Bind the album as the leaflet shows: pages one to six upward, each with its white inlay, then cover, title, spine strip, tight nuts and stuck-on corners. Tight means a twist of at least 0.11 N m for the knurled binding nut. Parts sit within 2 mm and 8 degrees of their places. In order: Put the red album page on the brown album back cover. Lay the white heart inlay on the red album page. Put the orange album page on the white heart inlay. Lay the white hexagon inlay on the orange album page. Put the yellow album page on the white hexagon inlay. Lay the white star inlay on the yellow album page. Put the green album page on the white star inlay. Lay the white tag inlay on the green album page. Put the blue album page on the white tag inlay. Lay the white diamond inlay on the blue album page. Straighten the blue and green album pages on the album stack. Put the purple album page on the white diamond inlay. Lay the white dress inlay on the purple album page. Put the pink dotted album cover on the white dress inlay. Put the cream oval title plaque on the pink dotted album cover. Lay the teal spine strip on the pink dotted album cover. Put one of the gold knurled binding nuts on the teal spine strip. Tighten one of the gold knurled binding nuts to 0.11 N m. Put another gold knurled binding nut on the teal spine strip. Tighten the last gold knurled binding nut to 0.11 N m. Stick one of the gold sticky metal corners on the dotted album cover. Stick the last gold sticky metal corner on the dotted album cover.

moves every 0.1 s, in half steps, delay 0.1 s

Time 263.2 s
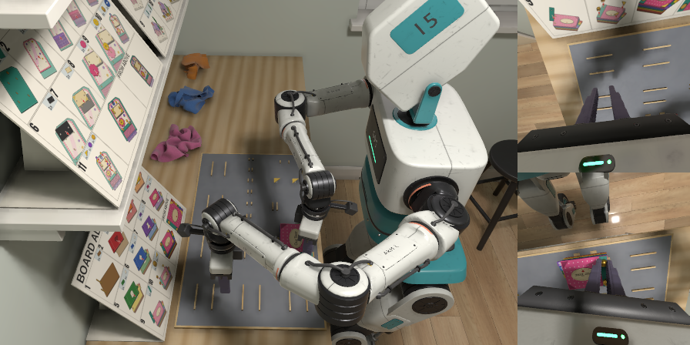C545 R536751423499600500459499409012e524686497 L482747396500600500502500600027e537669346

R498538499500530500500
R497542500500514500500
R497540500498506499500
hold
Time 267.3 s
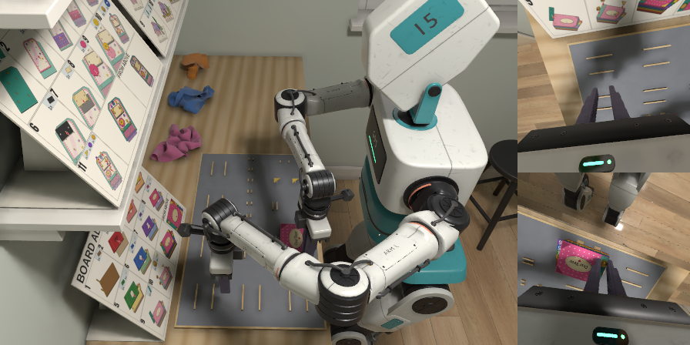C545 R536752423498600499519499402014e524686498 L482747397500600500502500600027e537669346

hold
hold
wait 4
R500544500501518498500
R500544500501538498500
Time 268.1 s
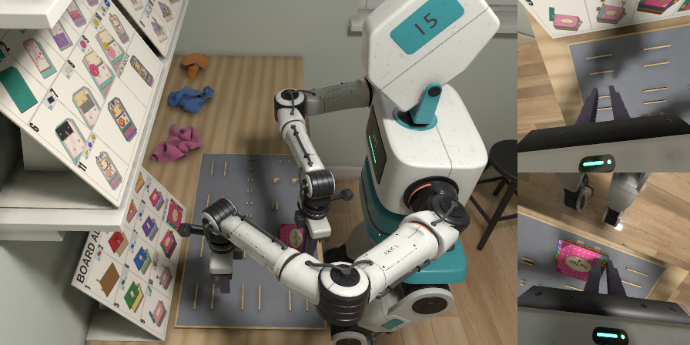C545 R536751423498600498518499402014e524686498 L482747396500600500502500600027e537669346

R500544500501552498500
R501544498500560497500
R503544500500564497500
R503544500500562497500e502522501
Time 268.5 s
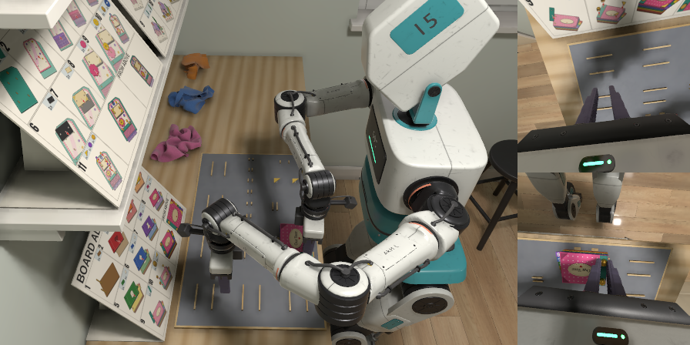C545 R535751423498600499485499401014e524687498 L482747396500600500502500600027e537669346

R503544500501552498500e502518501
R500544500501542498500
R500544500500526500500
R500544500498514499500
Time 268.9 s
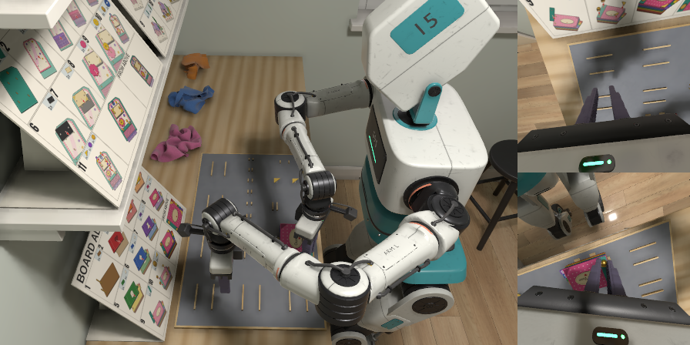C545 R536751423498600500448499414014e524687497 L482747396500600500502500600027e537669346

hold
hold
R500534500
R500526500
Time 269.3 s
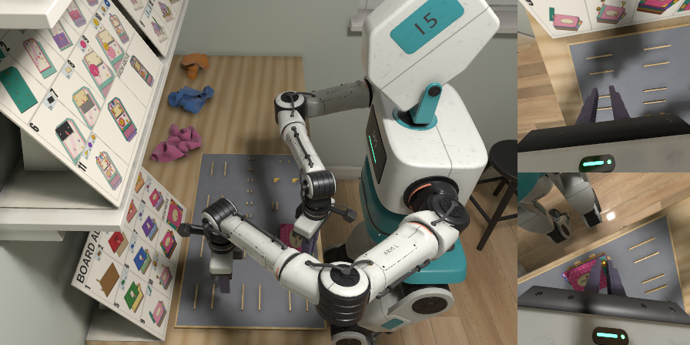C545 R536751423498600499444498417014e524687497 L482747396500600500502500600027e537669346

R500516500
R500510500501502498510
R500508500500502500509
R499508502500500500500
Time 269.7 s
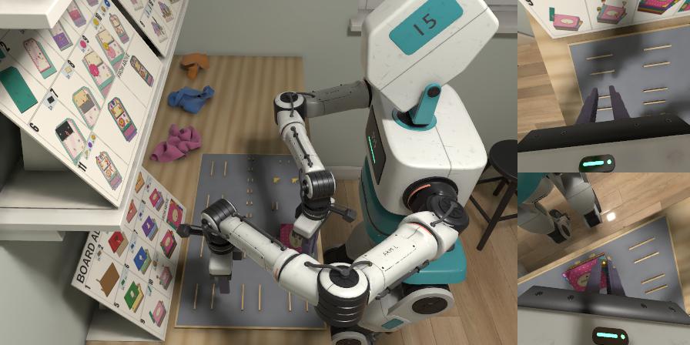C545 R536751423499600500443499418010e524687497 L482747396500600500502500600027e537669346

hold
hold
hold
hold
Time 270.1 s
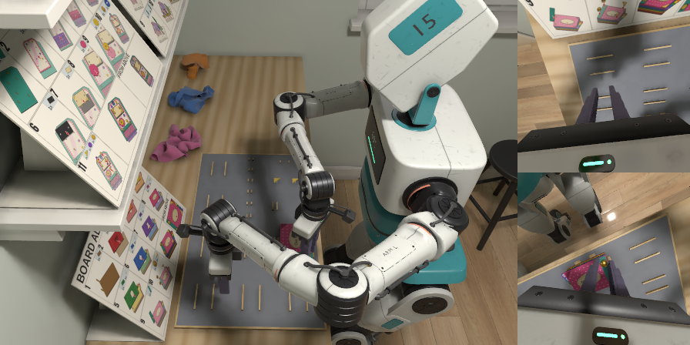C545 R536752423499600500443499418022e524687498 L482747396500600500502500600027e537669346

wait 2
R500494500
R497488500500496500493
R483488500500474500500
R467492499500448500500 L500502500
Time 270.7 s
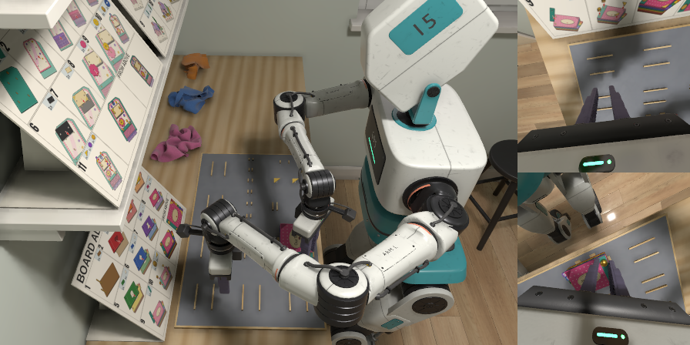C545 R535750423499600499447499415022e524686498 L482747396500600500502500600027e537669346

R456496501500428500500
R452500503500420500500
R457504502500430500500
R468508500500448500500e499492502
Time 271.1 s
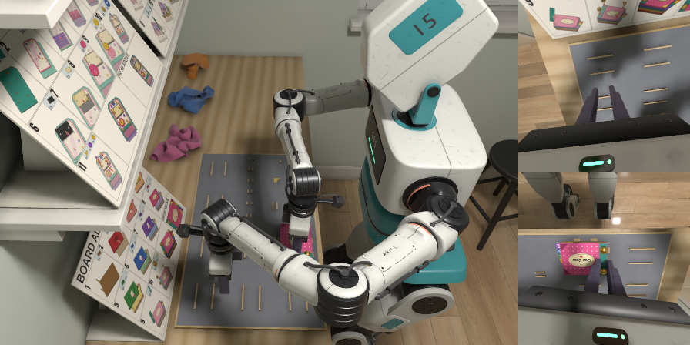C545 R526749424500600499497499400015e523686499 L482747396500600500502500600027e537669346

R480508501499468502500e499494502
R490504500499482502500
hold
hold
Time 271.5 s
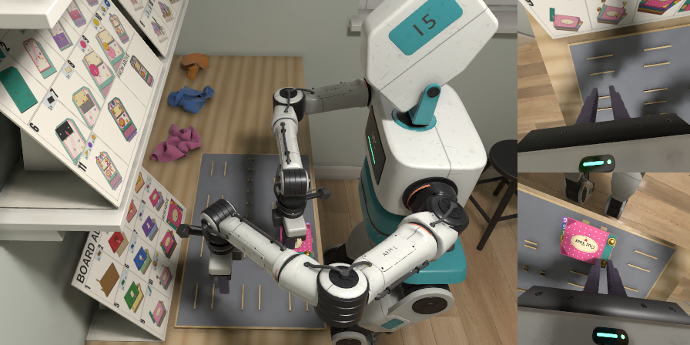C545 R522750424500600498519499402015e523685500 L482747396500600500502500600027e537669346

R500502500
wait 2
R500502500
R499502502
R499506502
R500510500
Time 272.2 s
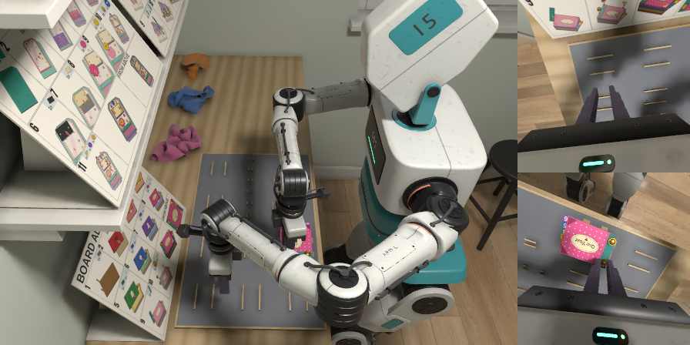C545 R522751424499600499519499402015e523685500 L482747396500600500502500600027e537669346

R500514500
R500520500
R500530500
R500538500
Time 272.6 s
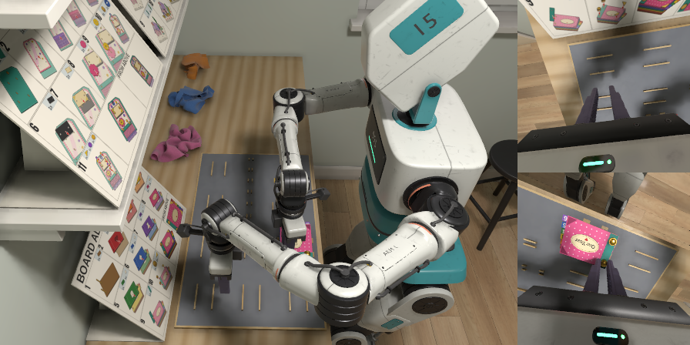C545 R522751424499600498519498402015e523686500 L482747396500600500502500600027e537669346

R500542500
R500544500501500498494
R500544500501500498495
hold
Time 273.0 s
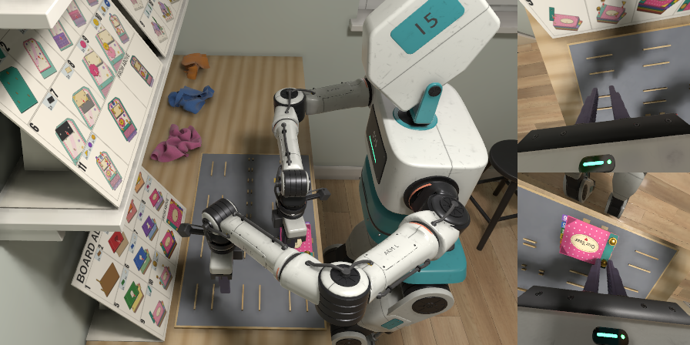C545 R522752424498600498519499402015e523686499 L482747396500600500502500600027e537669346

R500544500501500498492
R500544500501500498504
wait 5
R500544500500518497500
R500544500500536497500
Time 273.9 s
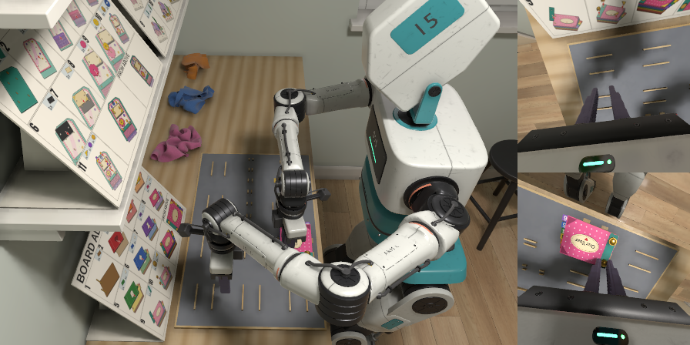C545 R522751424498600499519499402014e523686499 L482747396500600500502500600027e537669346

R502544501501550498500
R502544501501560498500
R503544500501562498500
R506544499500562497500e502520501
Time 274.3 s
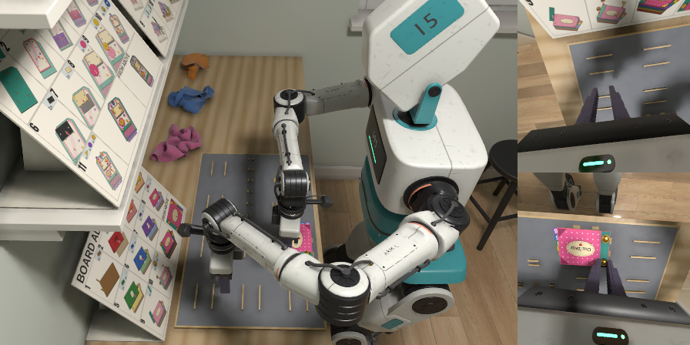C545 R521751424498600499478498402014e523687499 L482747396500600500502500600027e537669346

R506544499500552497500
R503544500501540498500
R500544500501526498500
R500544500500512497500
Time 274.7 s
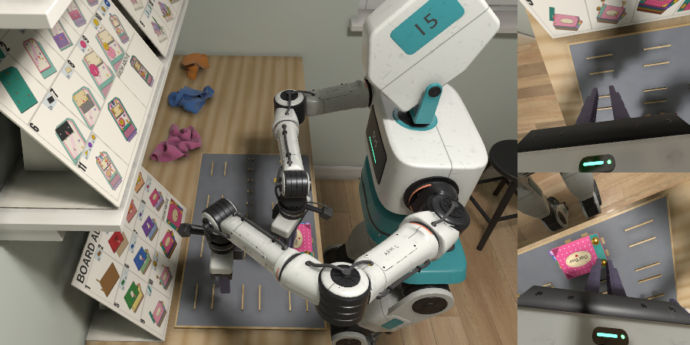C545 R522751424498600500446499416013e523687499 L482747396500600500502500600027e537669346

hold
R500544500501502498500
hold
hold
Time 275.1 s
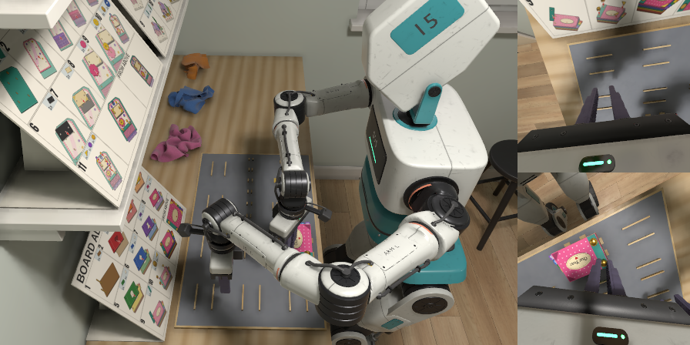C545 R522751424498600500443499418014e524687499 L482747396500600500502500600027e537669346

R500534500
R500526500
R500516500
R500510500500500500510
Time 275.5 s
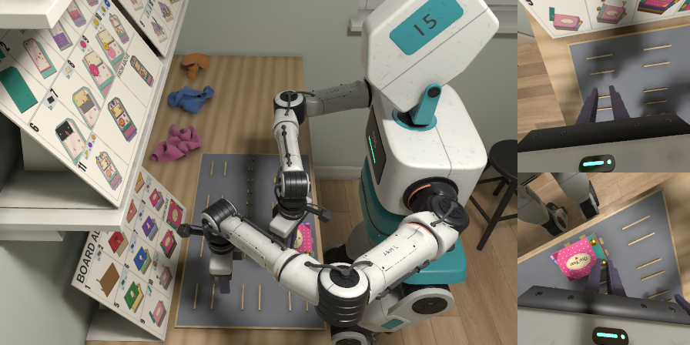C545 R522751424499600500443499418013e523687499 L482747396500600500502500600027e537669346

R500508500500500500509
R499508502
hold
hold
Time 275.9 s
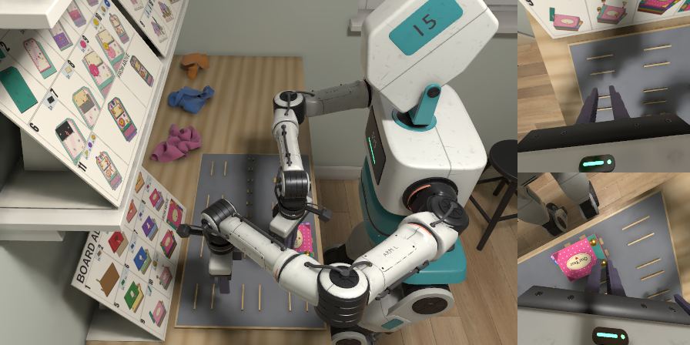C545 R522751424499600500443499418022e523687499 L482747396500600500502500600027e537669346

hold
hold
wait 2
R500486500
R501474506500498500500
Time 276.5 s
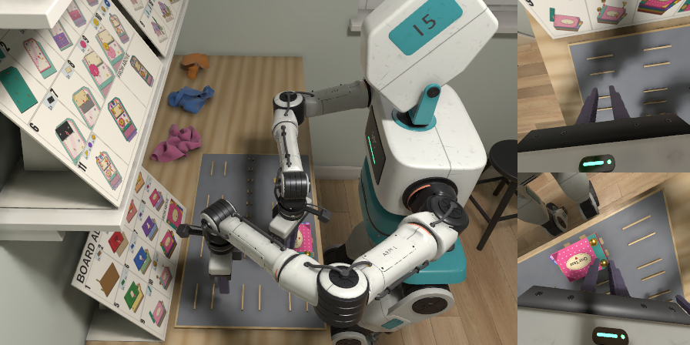C545 R522752424499600500443499418022e523688499 L482747396500600500502500600027e537669346

R507476539500480500500
R509484577500460500500
R513486607501448498500e492490602
R516490619502440497500e500492615
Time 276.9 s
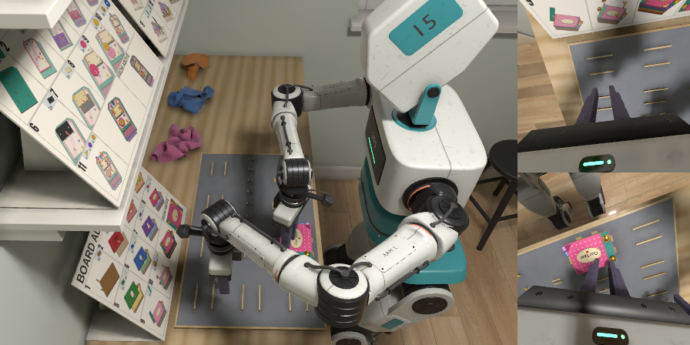C545 R523746435498600499461499408022e522685514 L482747396500600500502500600027e537669346

R517496625502436497500e510498617
R518500628503436500500
R518504628503436500500
R519510626502436497500
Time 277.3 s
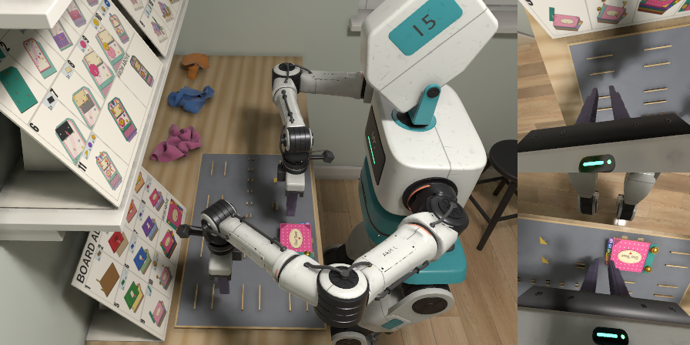C545 R527745463498600499508499400022e526685541 L482747396500600500502500600027e537669346

R517516625502436497500
R517520622504438498500
R516520606504446498500
R513520585504456498500
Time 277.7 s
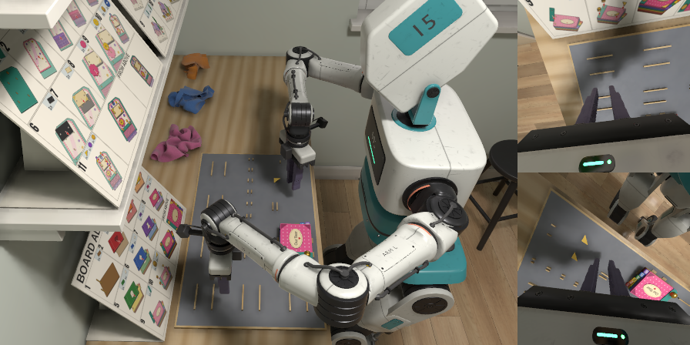C545 R530749489499600500552500415022e541687566 L482747396500600500502500600027e537669346

R507516559503470500500e547498548
R505510538501482498500e533496530
R502506521501490498500e517498514
R501504508
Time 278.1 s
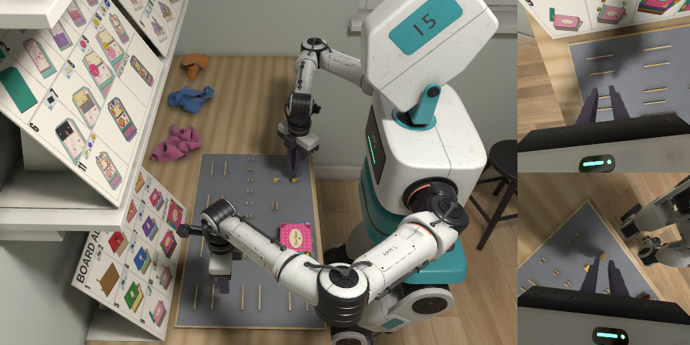C545 R532751500500600500568500427022e548687574 L482747396500600500502500600027e537669346

R500502503502498501500
hold
R500500500500500500500
hold
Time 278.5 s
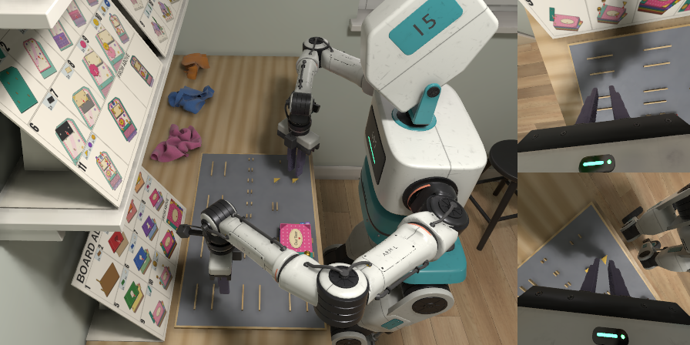C545 R532752502500600501570501428022e549687574 L482747396500600500502500600027e537669346

hold
R500520500
R500540500498502499500
R498542499
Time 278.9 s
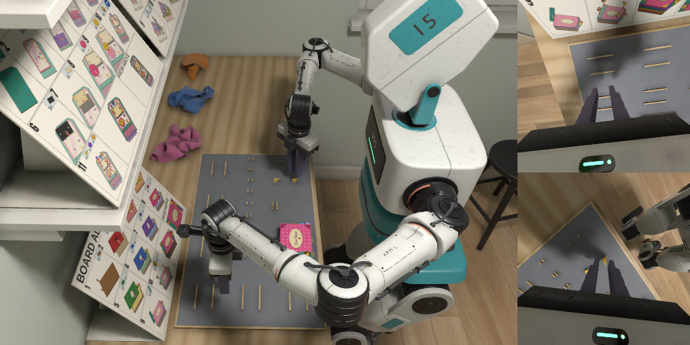C545 R532756501500600500569500428022e550689574 L482747396500600500502500600027e537669346

R500532500
R500520500
R500510500
R500504500
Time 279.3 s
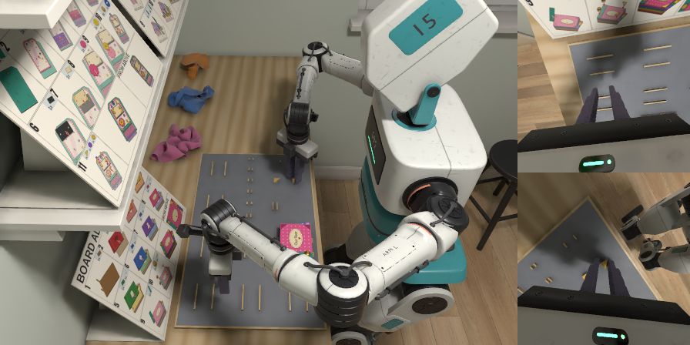C545 R532761502501600500569500428022e550691574 L482747396500600500502500600027e537669346

R500502500500500500494
hold
hold
hold
hold
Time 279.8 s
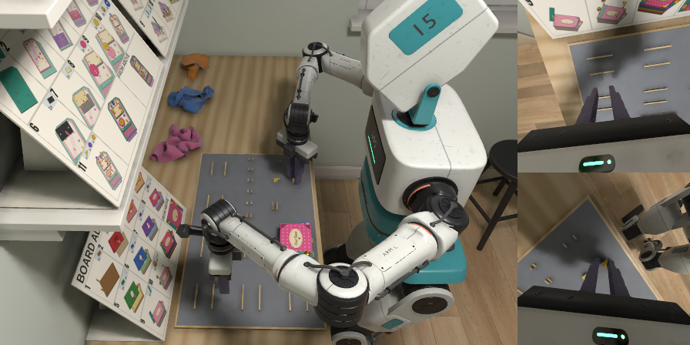C545 R532761502500600500569500428022e550692574 L482747396500600500502500600027e537669346

hold
R500500500500500500494
hold
R500500500500500500494
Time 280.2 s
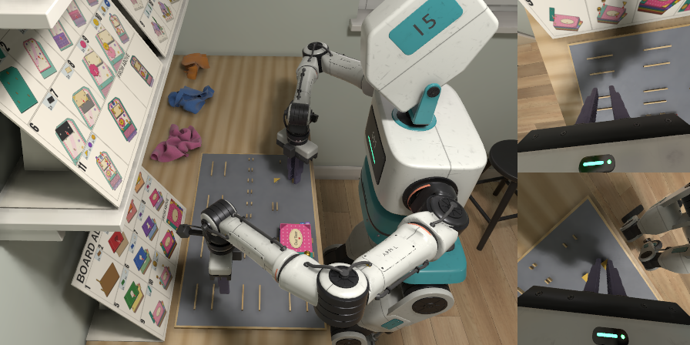C545 R532761501501600500569499428014e550692574 L482747396500600500502500600027e537669346

hold
R500500500500500500494
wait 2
R499484502
R498468496
R491468467
R486476434
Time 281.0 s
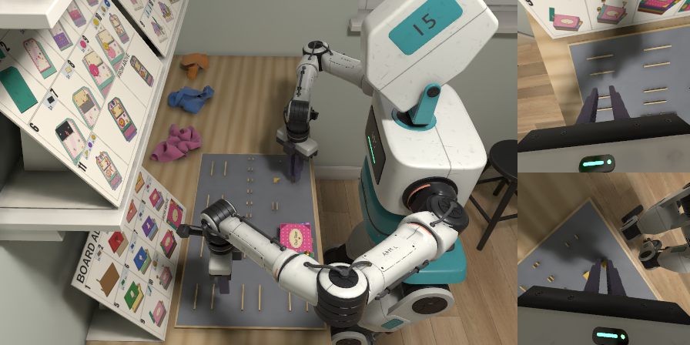C545 R531757500500600500569500428014e547690572 L482747396500600500502500600027e537669346

R479478412502500501500e425492423
R475480400e425492405
R476484395e434494400
R477490393e445494398
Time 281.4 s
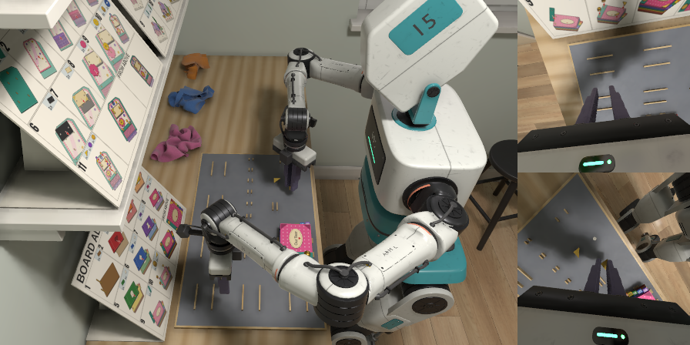C545 R527752480500600501569500428014e531689552 L482747396500600500502500600027e537669346

R476496392
R475500397
R479502415
R486506436
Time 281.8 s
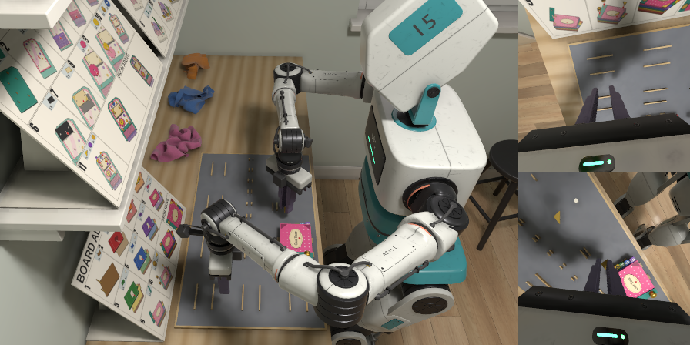C545 R523751460501600501569500428014e524688534 L482747396500600500502500600027e537669346

R490506461
R494504481
R497506493
R498510499
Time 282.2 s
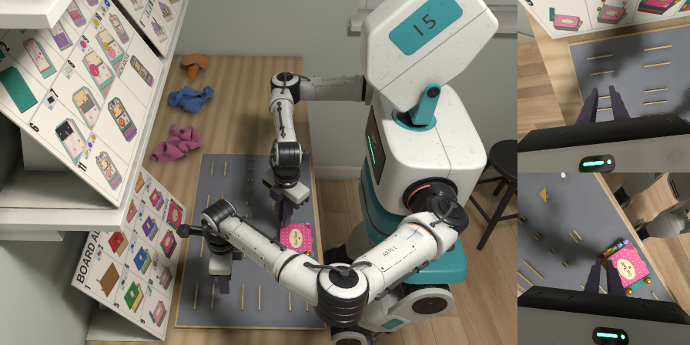C545 R520752450500600500569500428014e523689525 L482747396500600500502500600027e537669346

R500508500
R500504500
hold
hold
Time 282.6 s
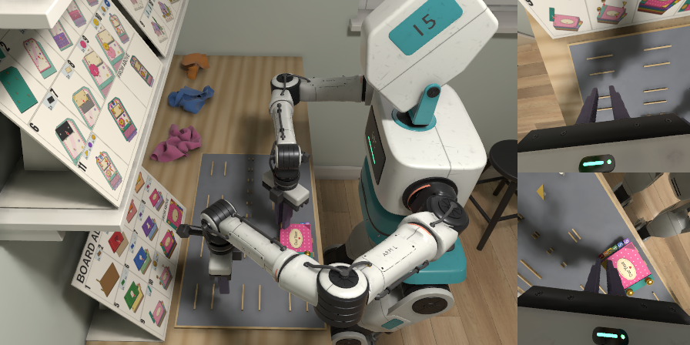C545 R520754450500600500569500428014e523690525 L482747396500600500502500600027e537669346

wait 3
R500500500500502500500
R498500499
R498502499
R500504500
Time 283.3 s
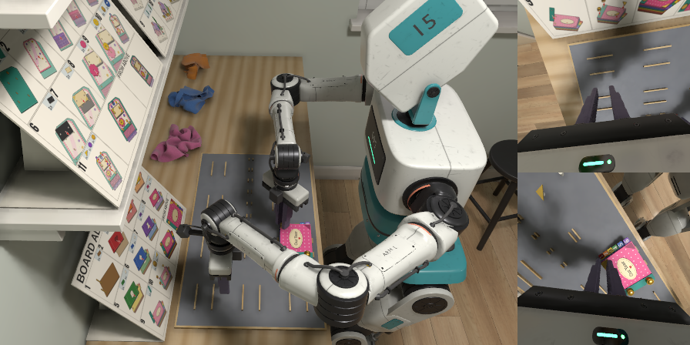C545 R520754450500600500569500427014e523690525 L482747396500600500502500600027e537669346

hold
R500502500
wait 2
R501498498
hold
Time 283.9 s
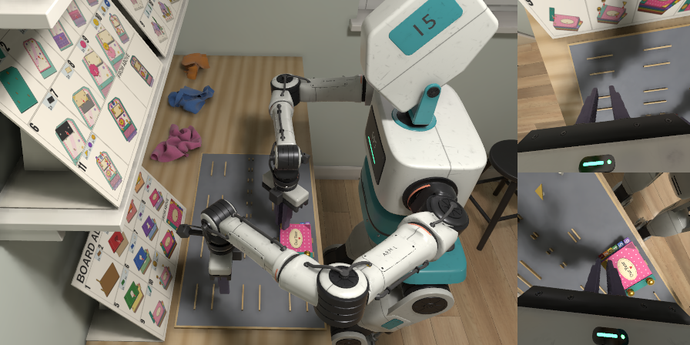C545 R520754450500600500569500427014e523690525 L482747396500600500502500600027e537669346

hold
hold
R500502500
hold
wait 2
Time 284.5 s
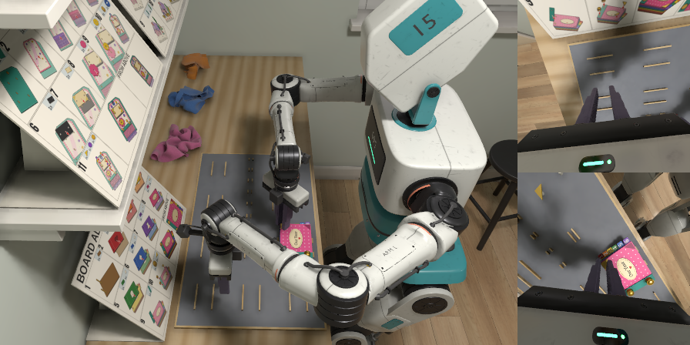C545 R520754450500600500569500427014e523690524 L482747396500600500502500600027e537669346

R500500500500500500510
R500500500500500500509
hold
hold
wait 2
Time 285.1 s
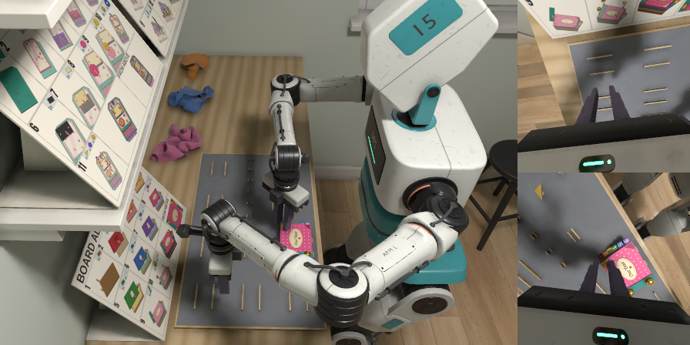C545 R520754450500600500569500427023e523690524 L482747396500600500502500600027e537669346

R500498500
R500492500
R500488500
R500486500
R500488500
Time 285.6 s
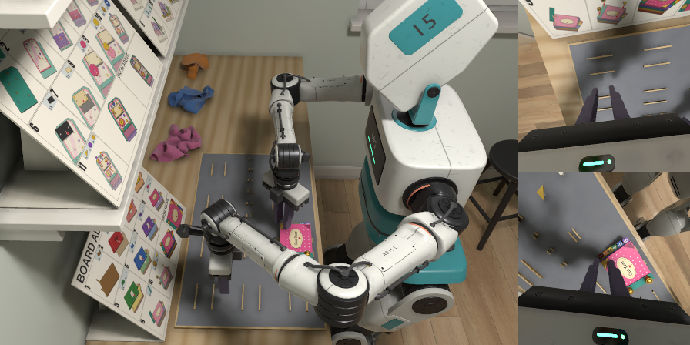C545 R520752450500600500569500427023e522689524 L482747396500600500502500600027e537669346

hold
hold
hold
R500500500500500500477
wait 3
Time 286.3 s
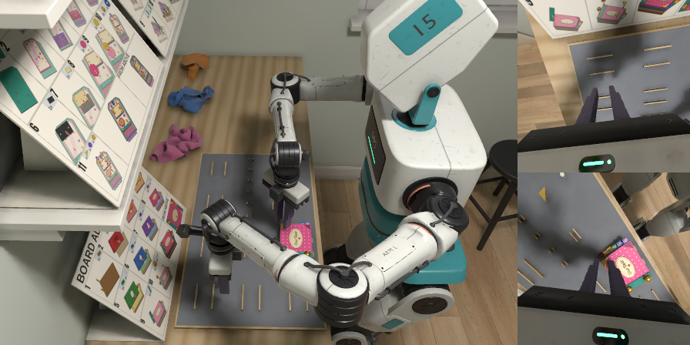C545 R520751450500600500569500427023e522689524 L482747396500600500502500600027e537669346

hold
hold
R500506500
R501514498
